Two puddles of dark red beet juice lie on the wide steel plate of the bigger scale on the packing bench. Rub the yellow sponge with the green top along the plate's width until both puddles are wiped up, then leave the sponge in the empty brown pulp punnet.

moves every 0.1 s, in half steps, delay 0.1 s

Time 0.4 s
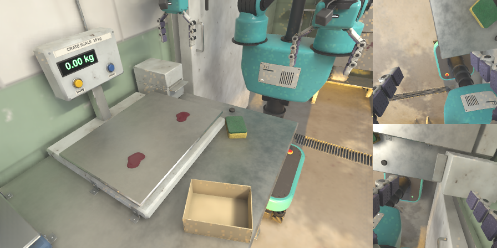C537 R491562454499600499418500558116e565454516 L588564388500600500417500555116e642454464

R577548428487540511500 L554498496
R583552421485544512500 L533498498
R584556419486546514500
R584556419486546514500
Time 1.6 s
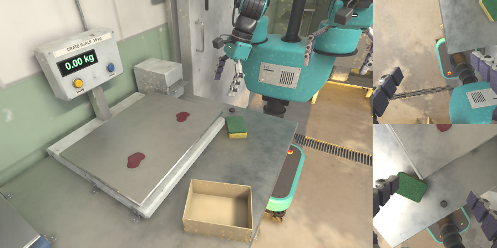C537 R530591417468595494479499598116e567460490 L596564387500600500417500555116e645453466

R570572437497538514500
R554560451498530511500
R535540469498520507500
hold
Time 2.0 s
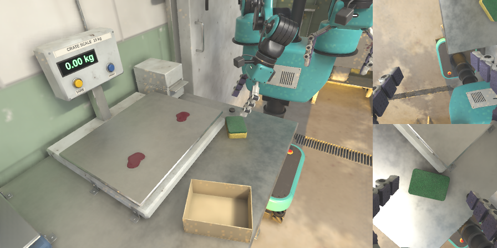C537 R541603406460591500500500600116e571471471 L597564387500600500417500555116e645453466

R507506497
hold
R501498502
hold
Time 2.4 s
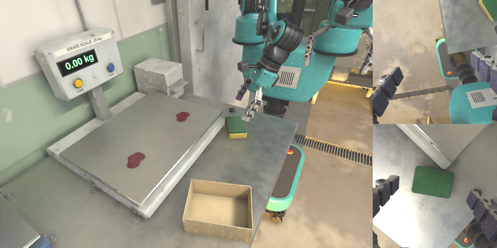C537 R543605405459591501503500600116e573474468 L596564387500600500417500555116e645453466

hold
hold
R499494503 L500494504
hold
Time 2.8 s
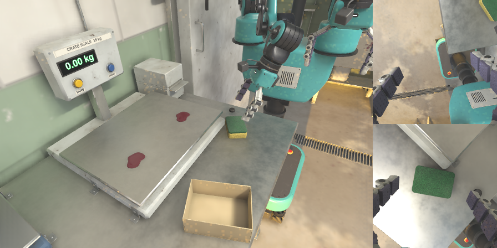C537 R543605405459591501503500600116e573474468 L596564387500600500417500555116e645453466

hold
hold
R499500503
R501518504
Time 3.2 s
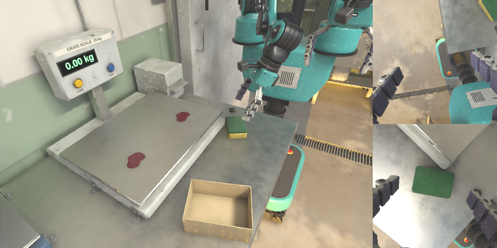C537 R543604405459591501503500600116e573473468 L596564387500600500417500555116e645453467

R505540502500498500500
R506560500
R504570500500498500496
R503568501
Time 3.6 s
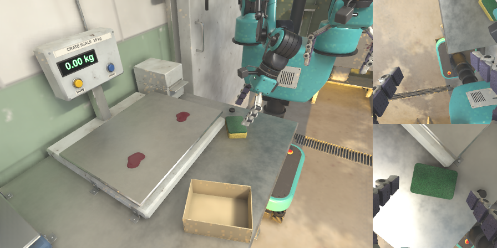C537 R543611405459591500502500600116e573477464 L596563387500600500417500555116e645453467

R501558502
R501538502
hold
hold
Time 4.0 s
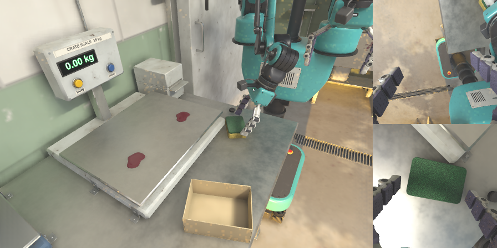C537 R543620404459591500502500600112e572484457 L596564387500600500417500555116e645453467

R500498504500500500464
hold
hold
hold
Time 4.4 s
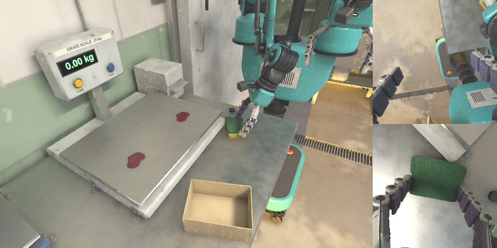C537 R543620405459591500502500600077e572485457 L597563387500600500417500555116e645453467

hold
R498500501
hold
hold
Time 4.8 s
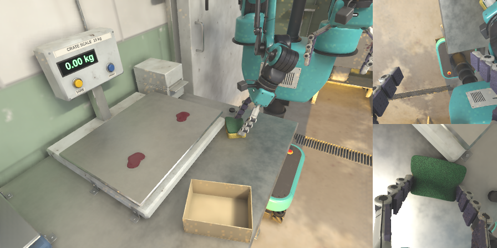C537 R543620405459591500502500600077e572485457 L596564387500600500417500555116e645453466

R507476502
R513450501
R513414501
R507386502
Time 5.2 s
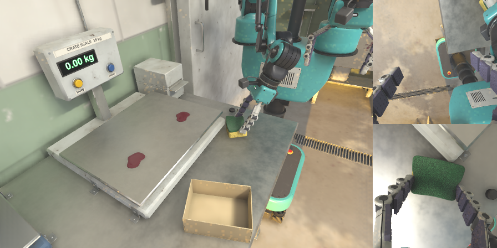C537 R545616404459591501502500600077e573483458 L596564387500600500417500555116e645453467

R492368497500496500500
R473364487500492500500
R444382470500484500500
R418408454500476500500
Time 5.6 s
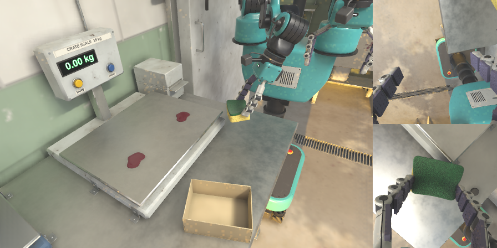C537 R543597403459591500499500600077e573471471 L597563387500600500417500555116e645453467

R396444441498470501500
R384474431498464501500
R378494427498462501500
R375504424498462501500
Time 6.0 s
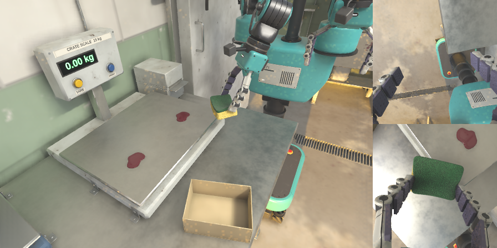C537 R528588393461592493483500599077e568467476 L596564387500600500417500555116e645453466

R373508424499462503500
R373510426499462503500
R373510426499462503500
R373510426498462501500
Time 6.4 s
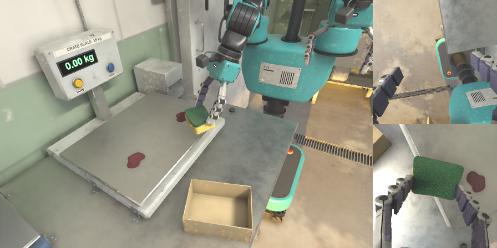C537 R508590381463592486463499593077e559473471 L596564387500600500417500555116e645453467

R373510426498460501500
R373510426498460501500
R373510426498460501500
R373510424496462501500
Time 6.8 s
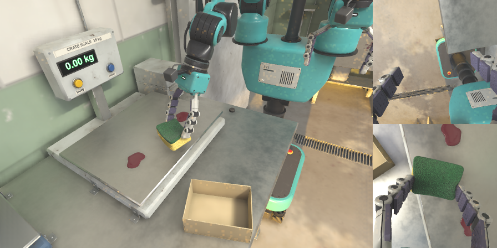C537 R488592369467592478444499583077e549481465 L596563387500600500417500555116e645453467

R373510426496462501500
R375510426496462501500
R379510429498462501500
R386510432498464501500
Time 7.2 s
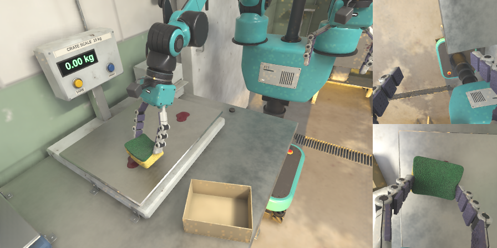C537 R468594356472592471428500569077e538495460 L596563387500600500417500555116e645453467

R404508445498470501500
R429506459496478501500
R459502477
R479500491497494503500
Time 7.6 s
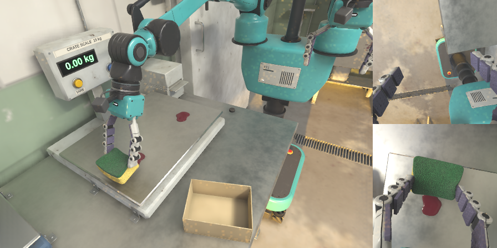C537 R453595347478592467418500557077e528515455 L596564387500600500417500555116e645453467

hold
hold
hold
hold
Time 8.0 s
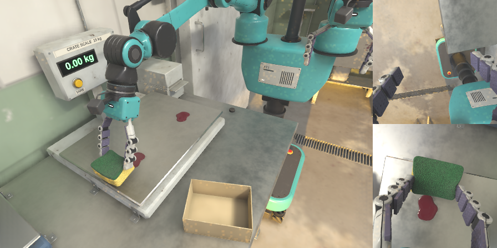C537 R451596346477591466417500555077e527520454 L596563387500600500417500555116e645453467

hold
hold
R505494502
hold
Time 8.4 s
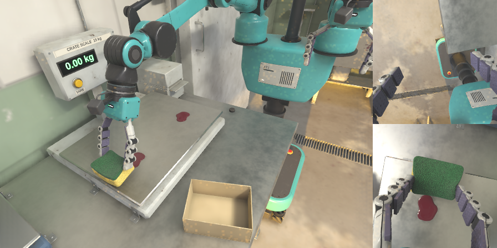C537 R451596346477591466417500555077e527520455 L596563387500600500417500555116e645453467

hold
R503496501
hold
hold
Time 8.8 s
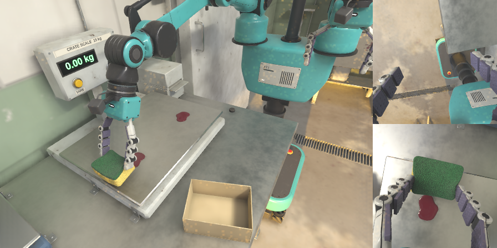C537 R452596346477591466417500555077e527519455 L596563387500600500417500555116e645453467

R501514502
R501532504
R505540507
R510534515
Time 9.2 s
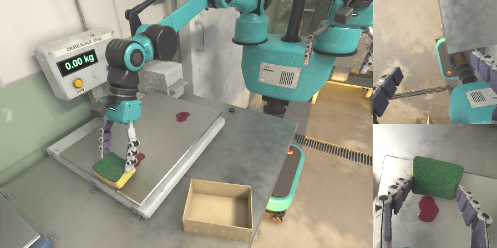C537 R452599346477591466417500555077e527520454 L596563387500600500417500555116e645453467

R526520539
R545508566
R564502595
R577498612
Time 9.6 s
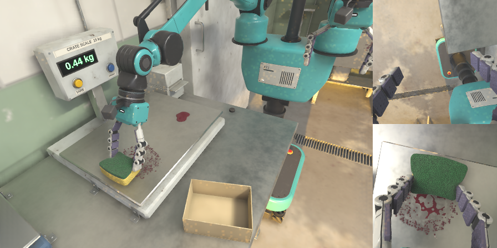C537 R456602352477591465417500555077e528513456 L596564387500600500417500555116e645453467

R583498622
R584498624
R584500624
R584500624
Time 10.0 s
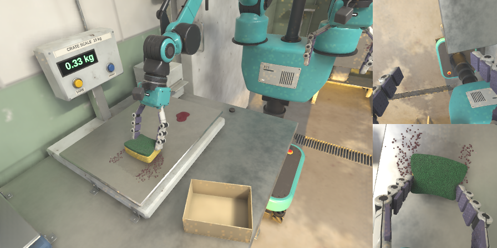C537 R469602371476591465417500555077e533493464 L596563387500600500417500555116e645453467

R586500624
R584498624
R584498624
R584498624
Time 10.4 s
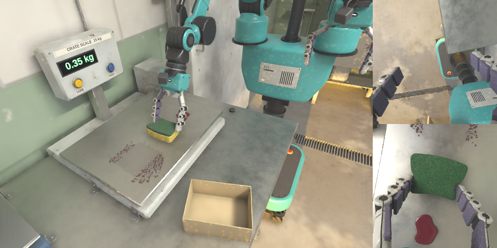C537 R482602391476591465417500555077e539480473 L596563387500600500417500555116e645453467

R584500624
R583500622
R583500616
R582498603
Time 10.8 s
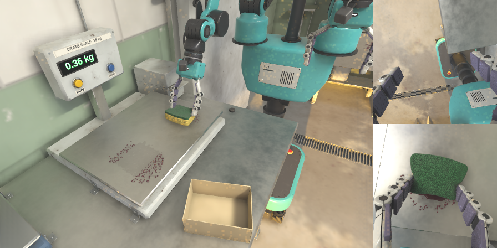C537 R495602411476591465417500555077e545471481 L596563387500600500417500555116e645453467

R586498563
R589500515
R588500466
R577500432
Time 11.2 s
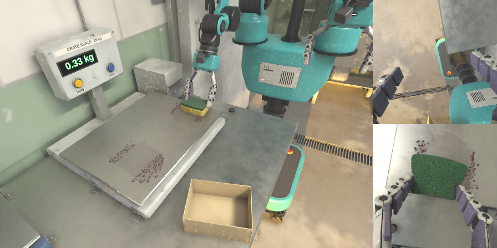C537 R509602420476591465417500556077e550466485 L596563387500600500417500555116e645453466

R535500407
R489500393
R449498383
R427498376
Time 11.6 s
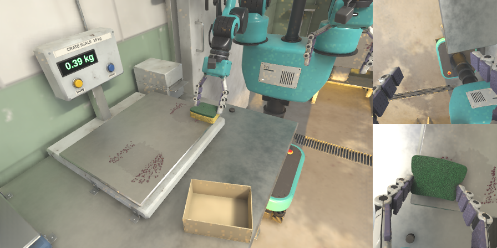C537 R514602407477591466417499556077e554468480 L596563387500600500417500555116e645453466

R417498373
R415498372
R415498374
R414498375
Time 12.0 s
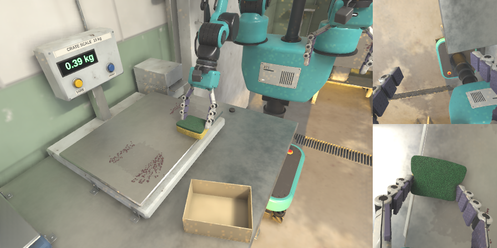C537 R502602387477592467417500555077e550475473 L596563387500600500417500555116e645453467

R414500375
R414500375
R414498375
R414498375498500501500
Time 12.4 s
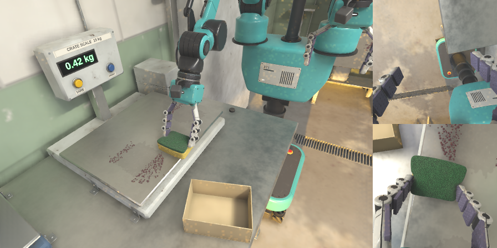C537 R489602368478592467417500555077e544485464 L596563387500600500417500555116e645453467

R414498375
R414498376
R416498391
R414498415
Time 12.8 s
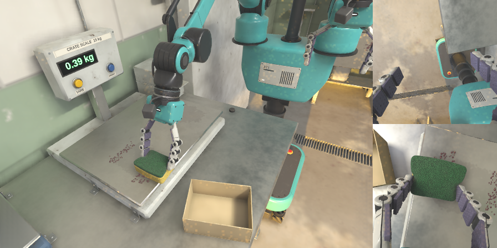C537 R475602348478592467417500555077e538502455 L596563387500600500417500555116e645453467

R406498467
R395498517
R384498555
R381498575
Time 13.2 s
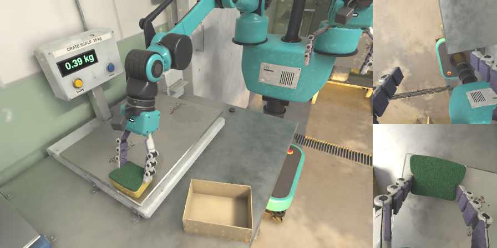C537 R460602342478592467417500555077e531520451 L596564387500600500417500555116e645453467

R404498584
R435498589
R487498599
R531498610
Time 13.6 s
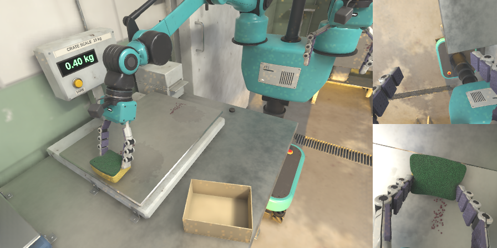C537 R446602355478591466417500555077e524518457 L596564387500600500417500555116e645453467

R565498619
R579498624
R584498624
R584498624
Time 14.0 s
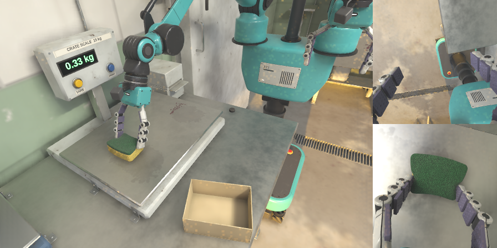C537 R455602374477591465417500555077e527497465 L596563387500600500417500555116e645453467

R584498624
R584498624
R583500622
R583500622
